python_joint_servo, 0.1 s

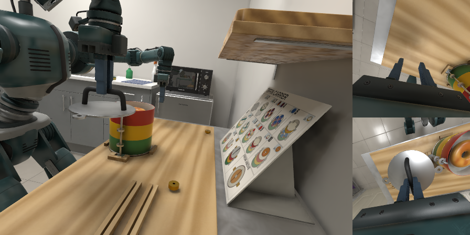R joints 116 47 -96 107 -70 97 -118, 418 -194 1059, 0 0 -100, 3 100 0, 11. L joints 94 63 -87 107 93 -96 -126, 435 302 963, 0 1 -100, 17 -99 -1, 41. Torso joints 353. Base. Camera 650 -600 1127, -14 96 -26, 98 18 11
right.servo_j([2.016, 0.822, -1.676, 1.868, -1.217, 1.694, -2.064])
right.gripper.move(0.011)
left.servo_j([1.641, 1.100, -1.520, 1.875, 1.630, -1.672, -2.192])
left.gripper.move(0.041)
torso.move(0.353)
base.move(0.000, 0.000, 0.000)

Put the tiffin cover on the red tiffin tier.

right.servo_j([2.056, 0.672, -1.665, 1.785, -1.154, 1.695, -2.001])
right.gripper.move(0.000)
left.servo_j([1.641, 1.100, -1.520, 1.874, 1.631, -1.671, -2.193])
